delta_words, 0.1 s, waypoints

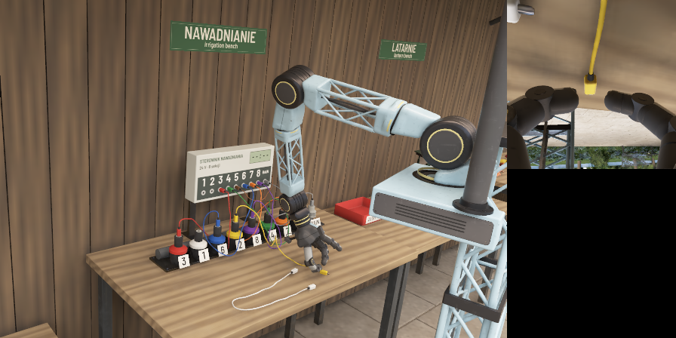R 330 840 1647, 47 86 -19, 49 -8 87, 26, tips 0 -25 158, 30 125 156, 0 24 160, -30 125 157. Camera 868, 2 28 96, 100 -8 0

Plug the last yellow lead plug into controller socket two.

R left 1 down 17 away 1 tipaway 0 close 1t500500500i500500500m500500500r500500500
